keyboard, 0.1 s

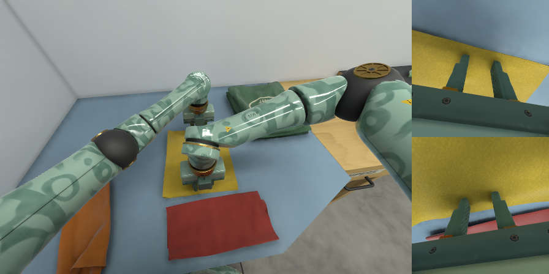R -10 455 197, -1 100 0, 99 1 15, 35. L -29 455 428, -1 100 -1, 99 1 15, 35. Base. Head 0 49. Camera 1289, 0 75 66, 100 0 0

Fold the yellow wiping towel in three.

R> x10 L> x10
